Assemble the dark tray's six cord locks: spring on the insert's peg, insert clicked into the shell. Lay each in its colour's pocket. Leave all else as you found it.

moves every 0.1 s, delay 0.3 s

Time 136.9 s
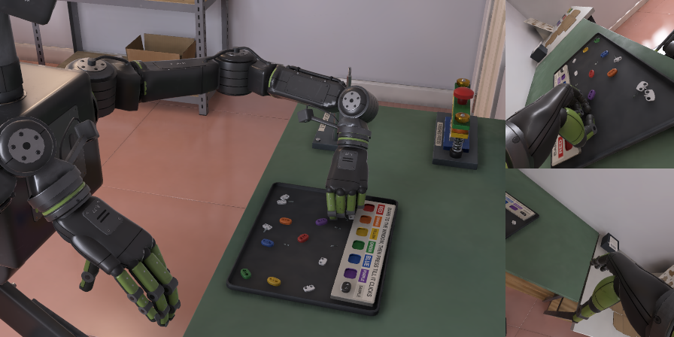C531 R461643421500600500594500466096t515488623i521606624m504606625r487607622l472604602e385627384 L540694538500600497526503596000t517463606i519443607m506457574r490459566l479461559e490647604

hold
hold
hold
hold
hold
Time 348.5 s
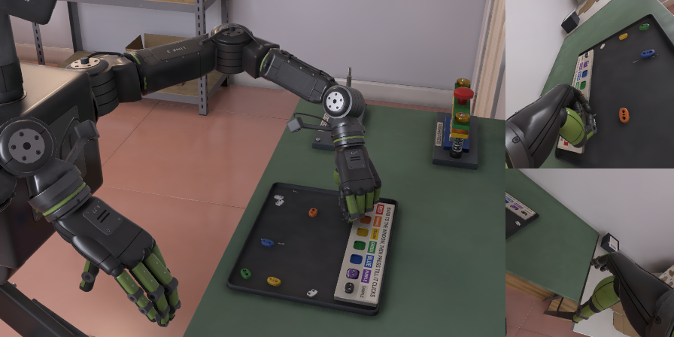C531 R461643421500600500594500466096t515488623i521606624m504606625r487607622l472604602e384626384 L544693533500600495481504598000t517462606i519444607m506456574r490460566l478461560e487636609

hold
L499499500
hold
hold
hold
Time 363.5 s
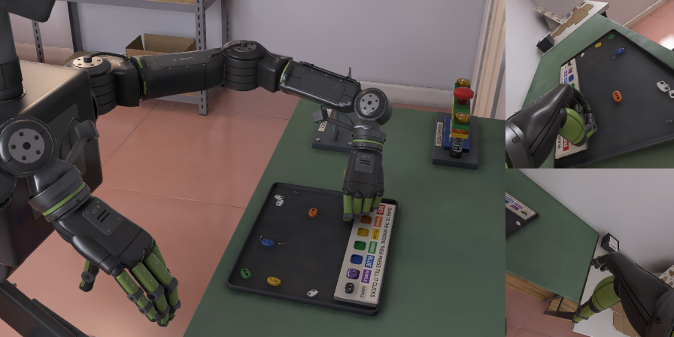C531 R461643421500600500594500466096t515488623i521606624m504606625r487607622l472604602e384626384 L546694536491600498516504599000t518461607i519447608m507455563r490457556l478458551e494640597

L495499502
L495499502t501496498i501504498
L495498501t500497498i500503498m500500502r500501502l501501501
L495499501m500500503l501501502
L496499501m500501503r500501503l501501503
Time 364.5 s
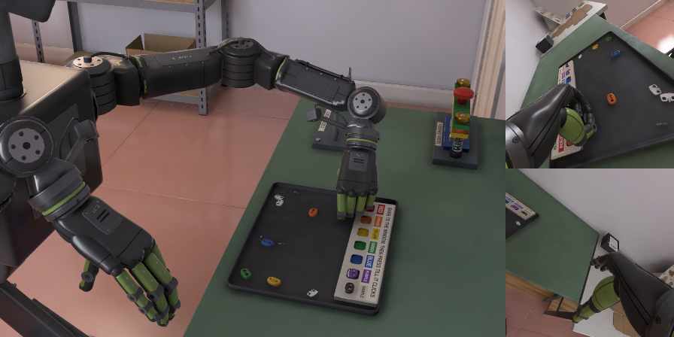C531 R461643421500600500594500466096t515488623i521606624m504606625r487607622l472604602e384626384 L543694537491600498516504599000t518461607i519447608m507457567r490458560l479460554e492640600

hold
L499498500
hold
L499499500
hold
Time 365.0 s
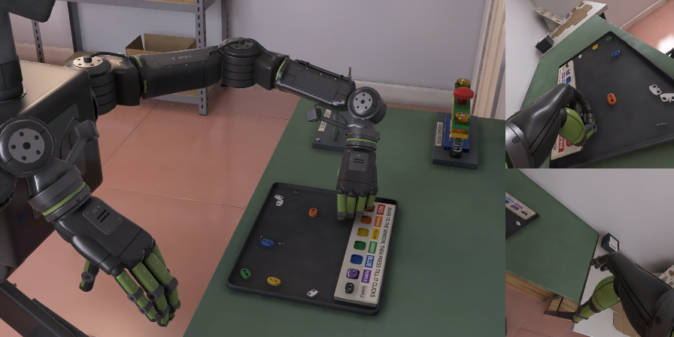C531 R461643421500600500594500466096t515488623i521606624m504606625r487607622l472604602e384626384 L543694537491600498516504599000t518461607i519447608m507457568r490458560l479460554e492640600

Lt500498499i500502499r500500501
Lt500499500i500501500r500500501
Lt500501500i500499500r500500499
Lt500504500i500497500r500500499
Lt500511500i499488500m500500502r500501501l500500501
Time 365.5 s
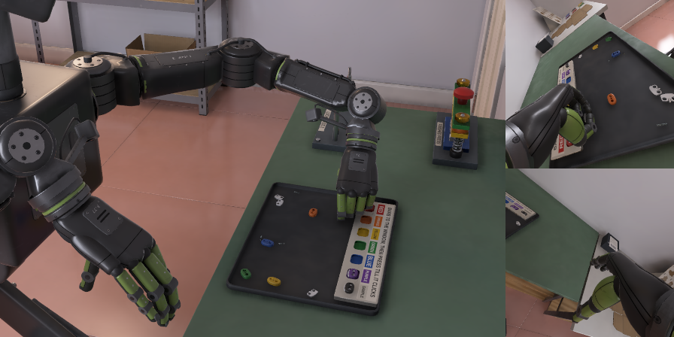C531 R461643421500600500594500466096t515488623i521606624m504606625r487607622l472604602e384626384 L543694537491600498516504599000t518461607i519447609m507457568r490458560l479460554e492640600

Lt500509500i499488500r500500502l500500502
Li499491499m500500505r500500502l500500503
Lr500500502l500500502
Lm499500504r500500502l500500502
hold
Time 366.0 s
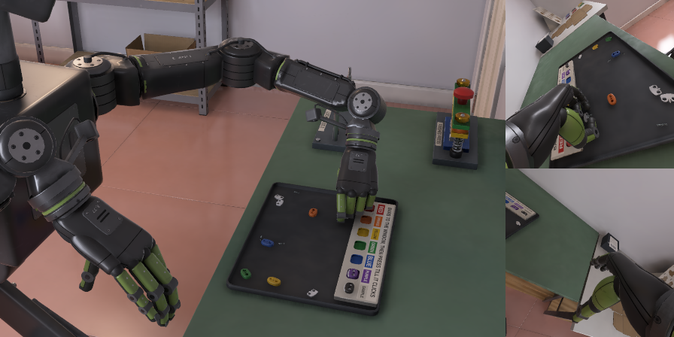C531 R461643421500600500594500466096t515488623i521606624m504606625r487607622l472604602e384626384 L543694537491600498516504599009t518470607i518435608m507457570r490459561l478460556e492640600

Lr500500502
Ll500501501
Lr500500502
L500499500500501499500r500501501
L504498499499504495500r500501501l501500501
L508497498498506492500l501500501
L505498499499504494500
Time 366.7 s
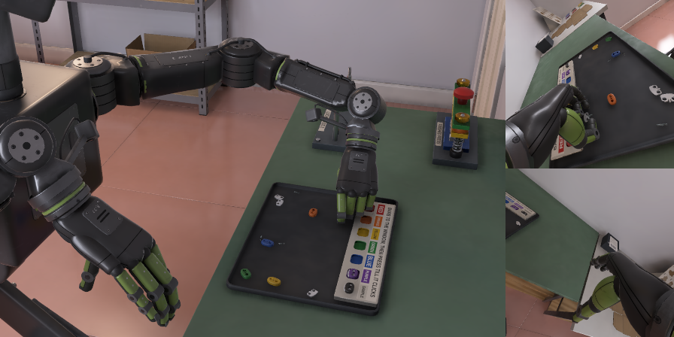C531 R461643421500600500594500466096t515488623i521606624m504606625r487607622l472604602e384626384 L543694537491600498516504599010t518471607i518434608m506457574r490459565l478461559e492640600

L501500500
hold
L499500500
hold
hold
hold
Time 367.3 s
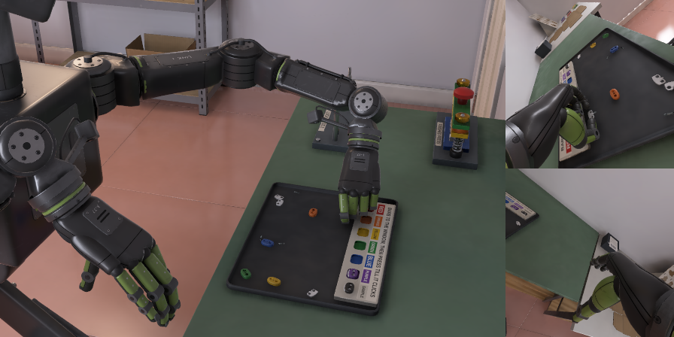C531 R461643421500600500594500466096t515488623i521606624m504606625r487607622l472604602e384626384 L546694536499600496522504597010t518471607i518434608m506457574r490460566l479461560e493640600

Lt499495500i500505500
hold
Lt500496500i500505500
Li501505500
Lt500503499i500501499
Lt500500498i500503498m500500499r500500499l500500498
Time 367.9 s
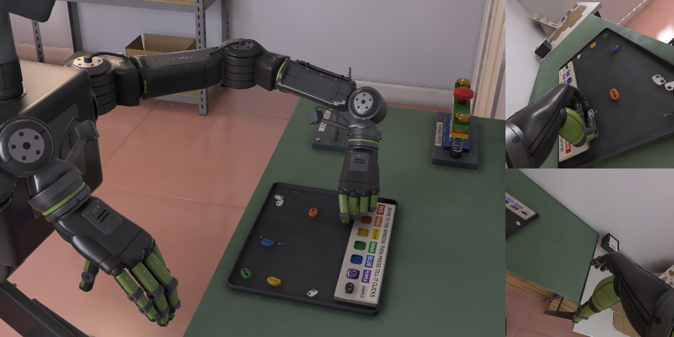C531 R461643421500600500594500466096t515488623i521606624m504606625r487607622l472604602e384626384 L545694536499600496522504597004t517467607i518438608m506457574r490460566l479461560e493640600

Lt500497497i500503497m500500497r500500497
Lt501496498i501505498l501500497
Lm500500497r500500497
Lm500500497r500500497l501500497
Lm500500497
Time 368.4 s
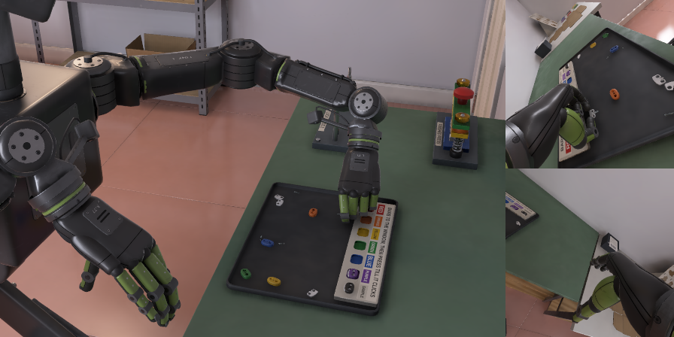C531 R461643421500600500594500466096t515488623i521606624m504606625r487607622l472604602e384626384 L545694536499600496522504597004t517467606i518440607m506457571r491460563l479461558e493640600

Lm500500497r500500497l500500498
Lm500500497r499500497l500500498
hold
Lm501500497r500499498l500499498
hold
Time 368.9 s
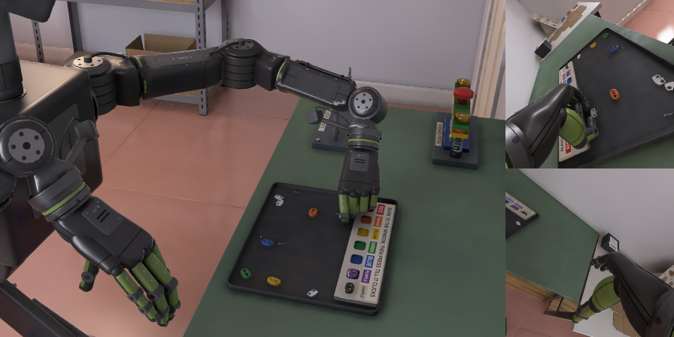C531 R461643421500600500594500466096t515488623i521606624m504606625r487607622l472604602e384626384 L545694536499600496522504597004t518467606i518440607m506457567r491460559l479461554e493640600

L500497501
L500494500m500499499r499499499l500499499e501495501
L499490500e500493500
L488490499500503500500e496495507
L470493499500507500500m500499499r500499499l500499499e490496518
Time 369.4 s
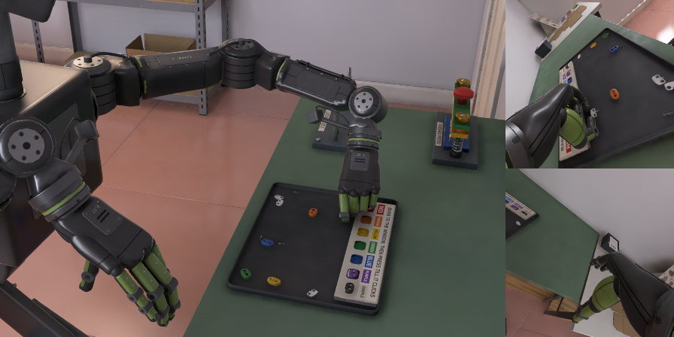C531 R461643421500600500594500466096t515488623i521606624m504606625r487607622l472604602e384626384 L546693536499600496522504597004t518467606i518440608m507457564r490459557l479459552e493639600

L467498499500507500500e489498519
L481499500
L495500500500501500500
hold
hold
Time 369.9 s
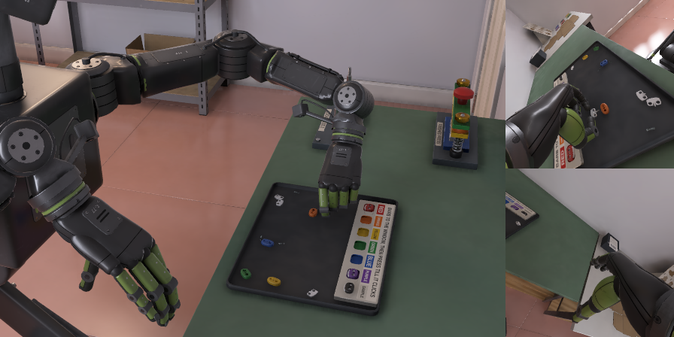C531 R461643421500600500594500466096t515488623i521606624m504606625r487607622l472604602e384626384 L535691536499600497530504595005t518467606i518440608m507455563r490458556l478458551e489638606

L499499500
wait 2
L503501499500499500500
L506504498500498500500
L505505499
L501504500
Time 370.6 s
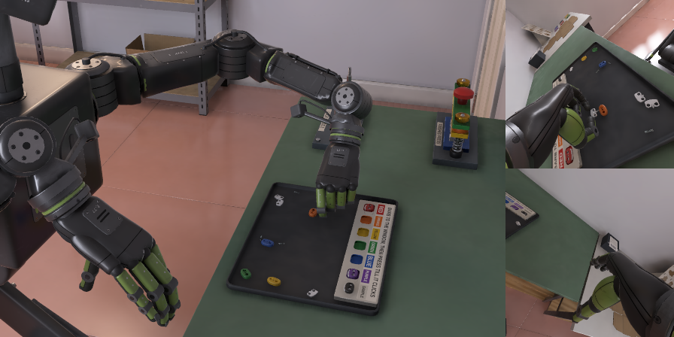C531 R461643421500600500594500466096t515488623i521606624m504606625r487607622l472604602e384626384 L535691536499600497530503595005t518467606i518440608m507455563r490458556l478458551e490638605

L499502500
L499501501
L499500501
Lt499497499r500499500
L498499500
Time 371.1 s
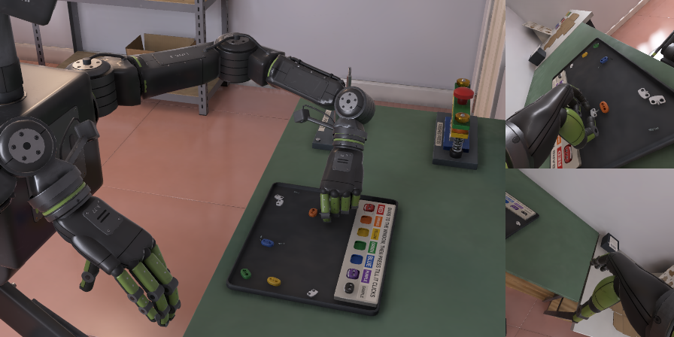C531 R461643421500600500594500466096t515488623i521606624m504606625r487607622l472604602e384626384 L537694535499600497528504596005t518467606i518440608m507455563r490458556l478458551e490639604

hold
hold
hold
L500498500
hold
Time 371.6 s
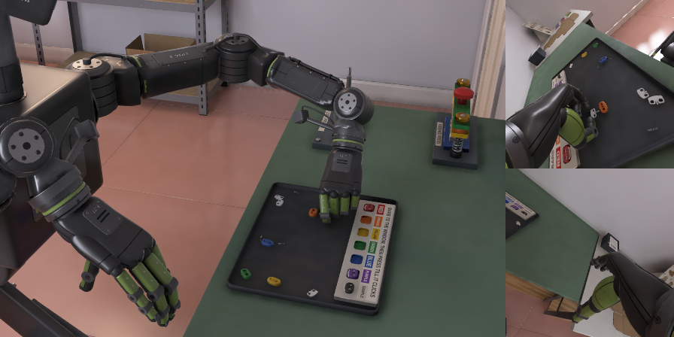C531 R461643421500600500594500466096t515488623i521606624m504606625r487607622l472604602e384626384 L537694535499600497528504596005t517467607i518440607m507455563r490457556l478458551e490639605

hold
hold
L499499501
hold
hold
L499499500
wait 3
L500500500
hold
L499499500
hold
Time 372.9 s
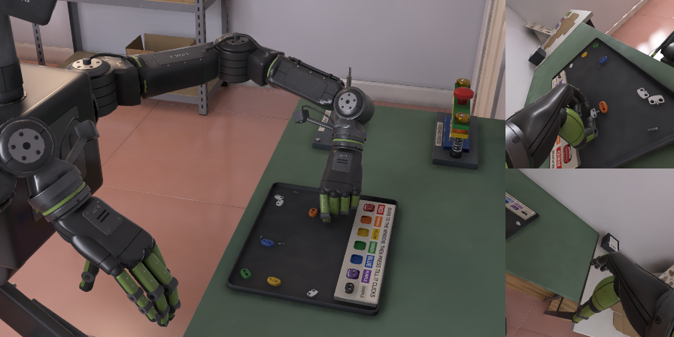C531 R461643421500600500594500466096t515488623i521606624m504606625r487607622l472604602e384626384 L537694535499600497528504596005t517467607i518440607m507455563r490457556l478458551e490639604

hold
hold
L498498501
hold
L498499501
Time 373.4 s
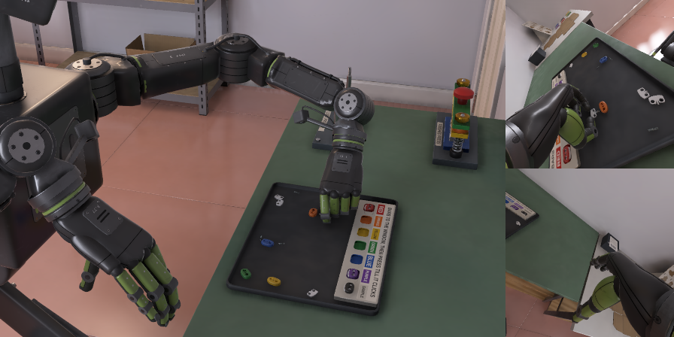C531 R461643421500600500594500466096t515488623i521606624m504606625r487607622l472604602e384626384 L537694535499600497528504596005t517467607i518440607m507455563r490457556l478458551e490639604

L498499501
L497499501
L497499501
L497499501
L497499501
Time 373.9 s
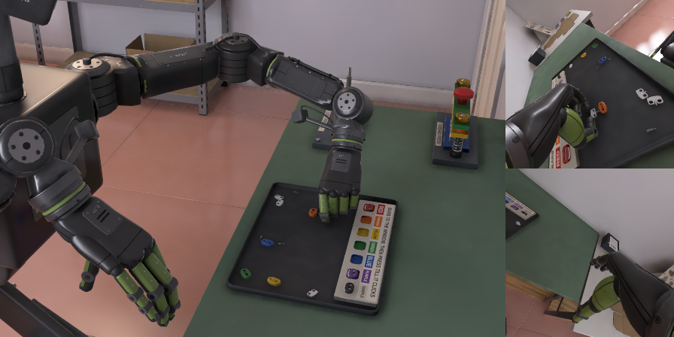C531 R461643421500600500594500466096t515488623i521606624m504606625r487607622l472604602e384626384 L536694535499600497528503596005t517467607i518440607m507455563r490457556l478458551e490639605

L497499501
hold
hold
hold
hold
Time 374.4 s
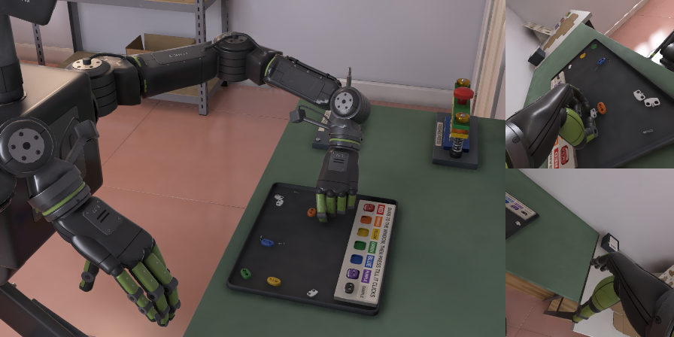C531 R461643421500600500594500466096t515488623i521606624m504606625r487607622l472604602e384626384 L535694536499600497528503596005t517467607i518440607m507455563r490457556l478458551e489639606

L501499500500494500500
L501499500499490500500
L500498500499492500500
hold
L499499501
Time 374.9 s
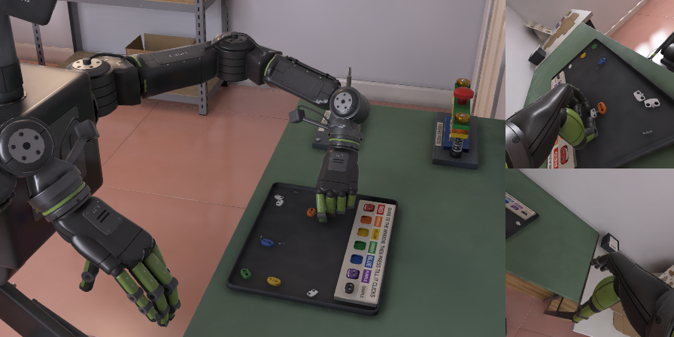C531 R461643421500600500594500466096t515488623i521606624m504606625r487607622l472604602e384626384 L536694536499600497523503597005t517467607i518440607m507455563r490457556l478458551e488639608

L498499501
Lt501496497
L498499500
L497499501
hold
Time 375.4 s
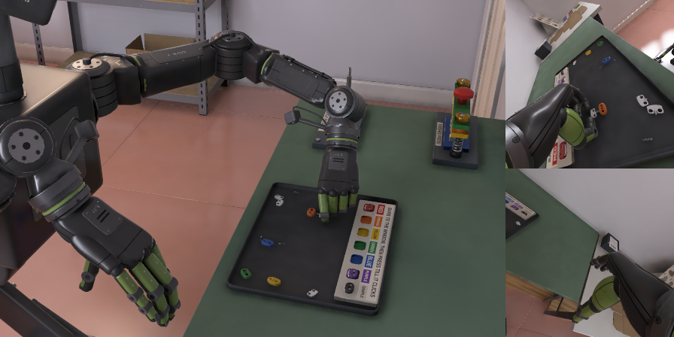C531 R461643421500600500594500466096t515488623i521606624m504606625r487607622l472604602e384626384 L535694536499600496518504598005t517467607i518440607m507455563r490457556l478458551e488639609

L498498501
L498498500
L498499500
L498499501
L498499501
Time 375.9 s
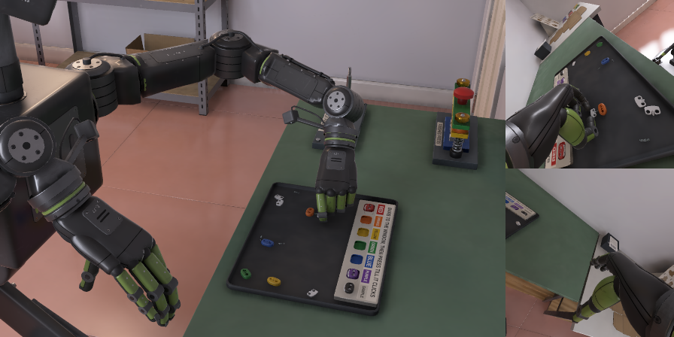C531 R461643421500600500594500466096t515488623i521606624m504606625r487607622l472604602e384626384 L534694536499600496518504598005t518467606i518440608m507455563r490457556l478458551e487639609

hold
hold
hold
hold
L497499501
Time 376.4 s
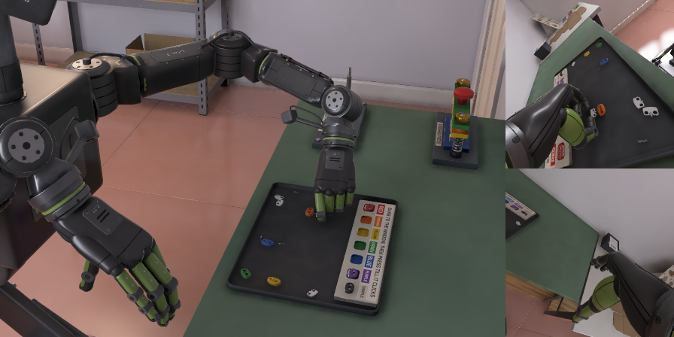C531 R461643421500600500594500466096t515488623i521606624m504606625r487607622l472604602e384626384 L534694536499600496518504598005t518467606i518440608m507455563r490457556l478458551e487639610

L495499502
L495499502
L496499501
hold
L497499501
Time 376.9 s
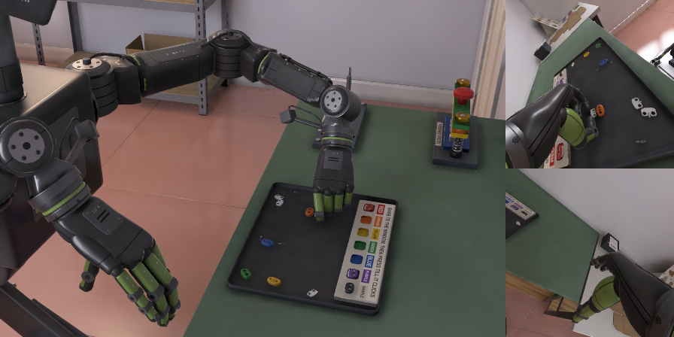C531 R461643421500600500594500466096t515488623i521606624m504606625r487607622l472604602e384626384 L533694537499600496518504598005t518467606i518440608m507455563r490457556l478458551e486639611

hold
L498499501e499496500
L498499501
L497499501
hold
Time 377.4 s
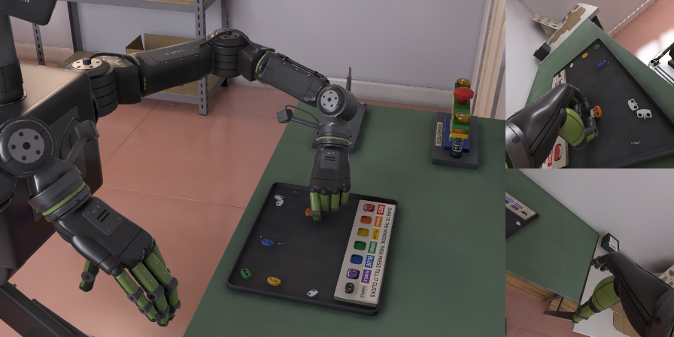C531 R461643421500600500594500466096t515488623i521606624m504606625r487607622l472604602e384626384 L532694537499600496518504598005t518467606i518440608m507455563r490457556l478458551e486639612

L498499501t500497499
L497499500
L497499500
L498499501
L498499501t500496498i500503499
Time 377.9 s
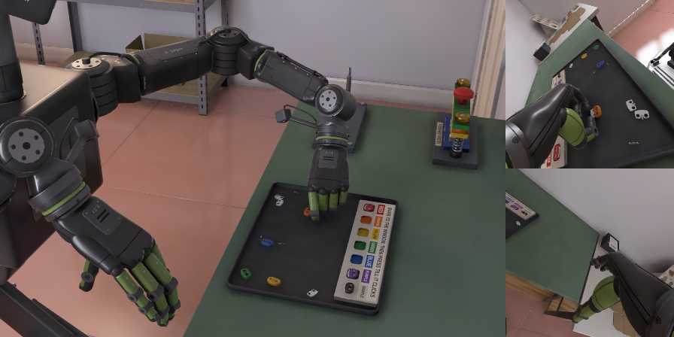C531 R461643421500600500594500466096t515488623i521606624m504606625r487607622l472604602e384626384 L531694537499600496518504598005t518467606i518440608m507455563r490457556l478458551e485638612

Li500502500
Lt500498501i500502502m499501512r500502510l501503509
Lt500498502i500502502
Lt500498502i500503502r500502508
Lt500497501
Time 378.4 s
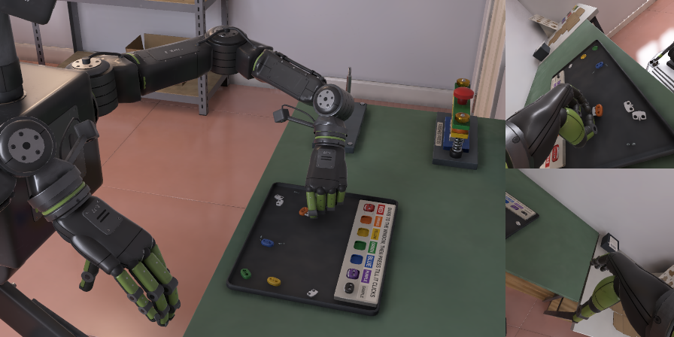C531 R461643421500600500594500466096t515488623i521606624m504606625r487607622l472604602e384626384 L530694538499600496518504598000t518462604i519445606m507455563r490457556l478458551e485638613

Lt500496500
Lt500499499i500501499
Lt500498498i500503498m500500498r500500499l500500498
Lm500500497r500500497l500500497
Lm500500497
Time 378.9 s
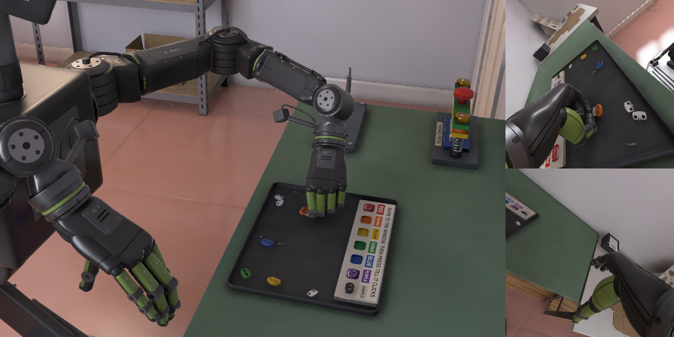C531 R461643421500600500594500466096t515488623i521606624m504606625r487607622l472604602e384626384 L530694537499600496518504598000t518460607i519448608m506456574r490460566l479461560e485638613

Lm500500497r500500497l500500498
Li500502499
L499497500t500499500i500500499m500501500r500500501l501500500
L499495500t500502500i499497500m500500502r500500502l500500502
L500492501t500502501i499495501m500501503
